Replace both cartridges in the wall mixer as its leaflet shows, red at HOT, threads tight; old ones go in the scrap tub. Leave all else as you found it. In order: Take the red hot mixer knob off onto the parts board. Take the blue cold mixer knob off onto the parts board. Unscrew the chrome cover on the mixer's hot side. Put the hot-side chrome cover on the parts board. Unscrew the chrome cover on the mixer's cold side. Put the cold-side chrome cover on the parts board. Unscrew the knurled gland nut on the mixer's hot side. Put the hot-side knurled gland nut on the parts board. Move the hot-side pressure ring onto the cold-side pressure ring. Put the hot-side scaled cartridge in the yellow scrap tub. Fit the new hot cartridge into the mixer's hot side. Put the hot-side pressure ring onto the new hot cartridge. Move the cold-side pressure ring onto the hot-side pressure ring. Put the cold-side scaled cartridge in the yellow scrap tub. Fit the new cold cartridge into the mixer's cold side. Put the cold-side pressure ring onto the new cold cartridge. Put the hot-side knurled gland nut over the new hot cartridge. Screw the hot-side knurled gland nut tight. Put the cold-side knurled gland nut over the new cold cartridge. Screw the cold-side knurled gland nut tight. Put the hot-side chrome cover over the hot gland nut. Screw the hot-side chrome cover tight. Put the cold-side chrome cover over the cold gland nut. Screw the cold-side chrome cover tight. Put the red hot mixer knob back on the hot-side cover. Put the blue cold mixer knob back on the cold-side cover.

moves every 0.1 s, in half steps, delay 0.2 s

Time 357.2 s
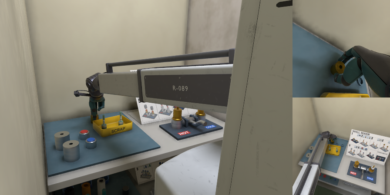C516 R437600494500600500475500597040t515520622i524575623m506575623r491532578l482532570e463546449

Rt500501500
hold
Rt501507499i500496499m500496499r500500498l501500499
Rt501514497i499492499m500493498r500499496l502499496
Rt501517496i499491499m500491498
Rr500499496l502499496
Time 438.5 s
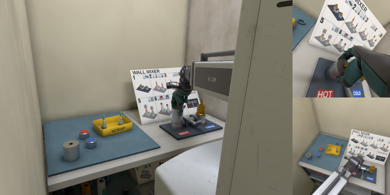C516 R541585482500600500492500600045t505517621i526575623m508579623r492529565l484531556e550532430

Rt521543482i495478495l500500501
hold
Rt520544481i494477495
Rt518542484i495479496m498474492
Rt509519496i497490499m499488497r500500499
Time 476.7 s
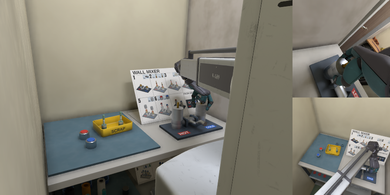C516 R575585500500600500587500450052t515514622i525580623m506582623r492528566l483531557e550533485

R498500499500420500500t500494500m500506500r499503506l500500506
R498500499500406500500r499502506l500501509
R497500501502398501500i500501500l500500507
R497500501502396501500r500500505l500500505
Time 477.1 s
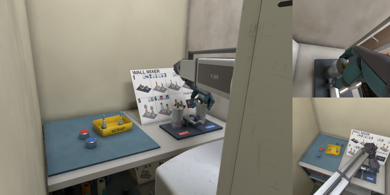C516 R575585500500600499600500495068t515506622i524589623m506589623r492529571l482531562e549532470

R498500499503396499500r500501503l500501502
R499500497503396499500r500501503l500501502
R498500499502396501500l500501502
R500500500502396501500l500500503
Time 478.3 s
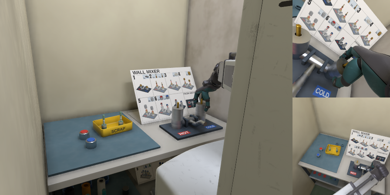C516 R575585499501600500444501583059t515510622i524585623m506584623r491531578l482532570e588532455

R499502502499474502500t500502500i500494500m500495500
Rt500503500i500495500m500501500
R500500500t500504500i500499500m500501500
Rt500501500m500499500
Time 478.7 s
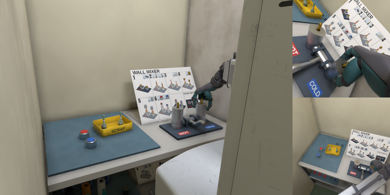C516 R575585499500600501422500563052t515512622i524579623m506579623r491531578l482532570e592532460

Rt500506499i499496500m500495500r500500498l500500499
R500500500499502502500t501518496i499488499m500488498r500499496l501500497
R498500499500506500500t503533490i498480497m500481495l501499496
R498500499500518500500t504542484i498475495m499477492r500499496l502499496
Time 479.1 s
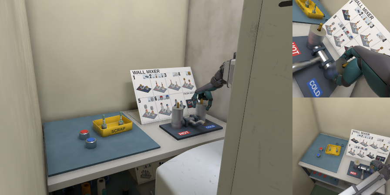C516 R575585499500600500423500563049t515515622i524579623m506579623r491531577l482532569e592532460

R500500500500530500500r500499496l501499496
R499500502500542500500t506542483i498474495m499475492r500499496l501500496
R499500502500552500500r500499496l501500496
R499500502500558500500r500499496l501500496
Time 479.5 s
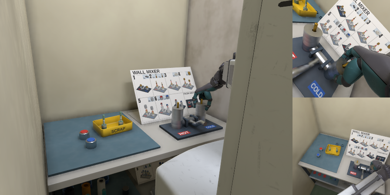C516 R575585499500600500437500577046t514517622i524577623m506578623r492530573l483531563e589532456

R500500500500560500500r500499496l501500496
R497500501500560500500r500499496
R499500502500558500500r500499496l500500497
R499500502501558498500r500500496
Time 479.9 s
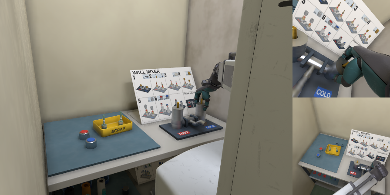C516 R575585499499600499474500597046t515517622i525577623m506579623r492529569l484531559e581532449

R499500502501558498500
R497500501501558498500
R499500502500560500500r500500497
R499500502500560500500
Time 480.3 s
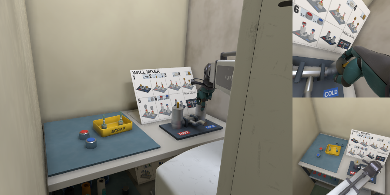C516 R575585499500600500511500599046t515517622i525577623m506579623r492528566l483531556e574532447

R499500502498560499500
R500500500498558499500
R500500500499560497500t509542482i495475494r500501498
R500500500499560497500
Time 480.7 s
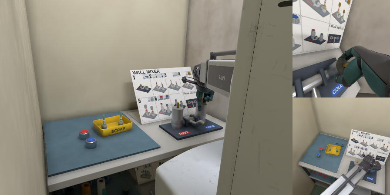C516 R575585499499600500555501583046t512517622i526577623m507579623r492528564l483531556e562532449

R501500498500560500500
R500500500500498500500t515542483m498473491
Rt519542483m497472490
Rt520543482i496477495
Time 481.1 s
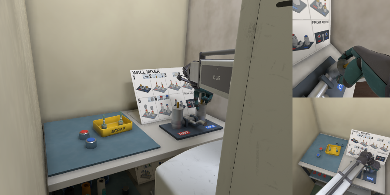C516 R574585500500600500575500567045t506517621i525575623m507580623r492529564l483531556e556532454

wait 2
R501498498t515541484i497478495m499476492
Rt507519496i498490499m499489498r500500499
Rt499500500i500501500m500501500r500500501l501500500
Rt499499500r499500500l499500500
Rr500500499l499500500
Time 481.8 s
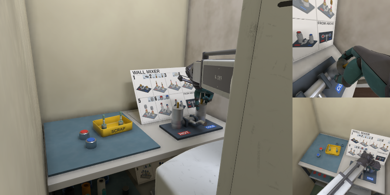C516 R574585500500600500570500572047t511516622i525576623m507580623r492529564l483531556e558532452

R500496500t501500500i499500500m499500500r500500499l500500501
R500480500t500499500i499501500m500501500l501500500
R500460500t501495499i499505500m500505499r500500502l501500502
R499438502500496500500t503492499i499510500m500510499r499501507l501499506
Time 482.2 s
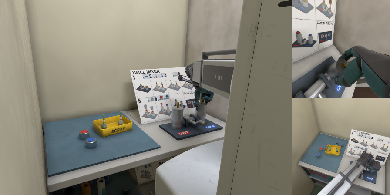C516 R575584500500600500571500571051t511514622i525579623m506582623r492529564l482531556e558531452

R497422501500492500500t504502500i499501500m500498500r499503514l499502515
R488428497500490500500t504508500i500495500m500495500r499502511l499502513
R472444492500488500500t503523497i499485499m500485498r500501504l500502506
R441468482500486500500t501497500i500502500m500501500r500500502l500501503
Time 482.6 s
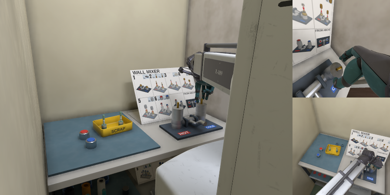C516 R574570499500600500568500573060t514510622i523584623m506586623r492530574l483531565e558519451

R414486472500486500500t500494501i500502500m500500501r500500501
R399504466498486499500t500492502i501504500m500502501
R396512464497488501500
R393516464499488502500t501512498i500494500m500492499r500500498l501500500
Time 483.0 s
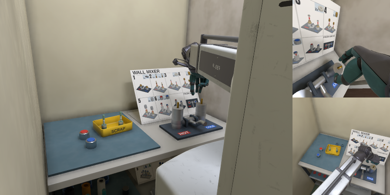C516 R563564496500600501562499579050t515516622i523580623m506581623r492531578l482532569e550515446

R393518464499486502500t500501500i500499500m500499500r500500499l500500501
R394518465499486502500i500501500m500501500
R394518465499486502500
R394516465499486502500
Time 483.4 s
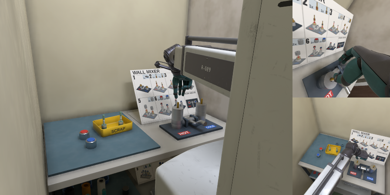C516 R538568487501600500553500585042t516520622i524577623m506577623r491531578l482532570e530518436

R396516464499486502500
R396516464499486502500
R394518465499486502500
R394518465499486502500
